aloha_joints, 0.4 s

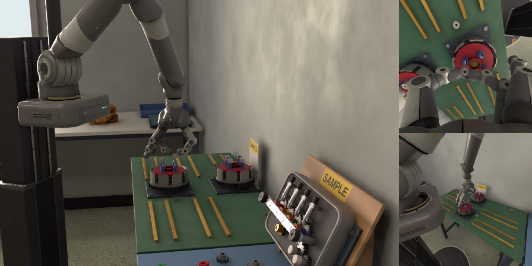R joints 18 44 52 133 -78 43 -106, 395 189 145, 0 1 -100, -100 -3 0, 14, tips 0 -21 158, 30 101 174, 0 17 160, -30 100 174. Torso joints 930. Base. Camera 1012 -1365 594, -31 93 -22, 95 32 -1
[0.315, 0.771, 0.914, 2.315, -1.358, 0.744, -1.857, 0.09, 0.000, -0.021, 0.158, 0.030, 0.101, 0.174, 0.000, 0.017, 0.160, -0.030, 0.100, 0.174, 0.930, 0.000, 0.000, 0.000]

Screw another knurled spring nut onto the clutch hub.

[0.297, 0.789, 0.887, 2.310, -1.384, 0.730, -1.833, 0.00, 0.000, -0.018, 0.156, 0.030, 0.101, 0.174, 0.000, 0.012, 0.158, -0.030, 0.100, 0.173, 0.930, 0.000, 0.000, 0.000]
